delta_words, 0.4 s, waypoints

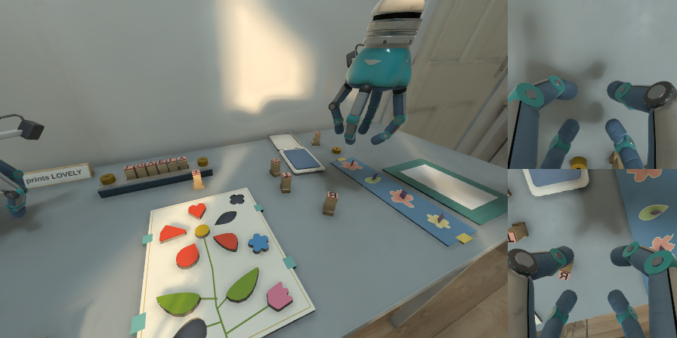R 185 125 310, 0 100 1, 72 0 -69, 47, tips 0 -30 124, 30 0 123, 0 30 124, -30 0 123. L -393 210 201, 1 100 0, 100 -1 6, 39, tips 0 26 123, 26 0 123, 0 -27 123, -26 0 123. Base. Head -10 33. Camera 259, 0 55 84, 100 0 0

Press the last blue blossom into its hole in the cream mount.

R open 1t500500500i500500500m500500500r500500500 L left 114 down 1 away 8 ccw 6 open 1t500500500i500500499m500500499r500500500
